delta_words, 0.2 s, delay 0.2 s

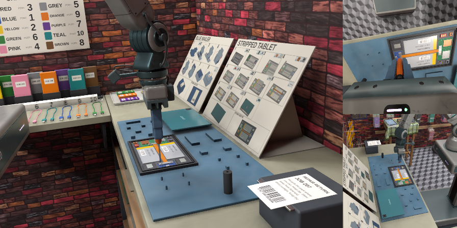R -53 265 768, 0 100 0, -17 0 99, 15. Base. Camera 359, -2 28 96, 100 8 0

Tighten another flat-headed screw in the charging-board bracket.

R down 1 ccw 3 close 15 B500500500
